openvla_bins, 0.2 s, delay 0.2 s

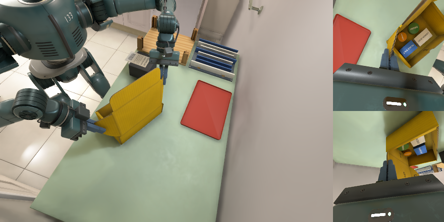R -222 61 568, 51 37 77, -30 -77 57, 2. L -15 -122 690, -8 86 50, -99 -12 5, 2. Base. Camera 1554, 12 -51 -85

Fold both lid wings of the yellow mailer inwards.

128 120 136 122 161 163 1 117 129 128 124 105 87 0 128 128 128
